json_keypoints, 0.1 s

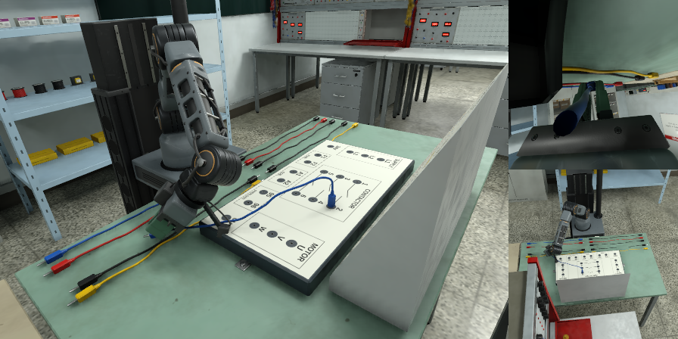R 403 -327 37, -54 -47 -70, 65 -76 0, 12. Base. Camera 906 -589 431, -59 66 -46, 76 64 -5
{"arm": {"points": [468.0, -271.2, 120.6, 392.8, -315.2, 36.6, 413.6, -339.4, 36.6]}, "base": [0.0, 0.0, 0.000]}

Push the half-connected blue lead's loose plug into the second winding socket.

{"arm": {"points": [470.0, -274.7, 144.5, 402.5, -316.0, 53.7, 415.0, -331.6, 53.7]}}
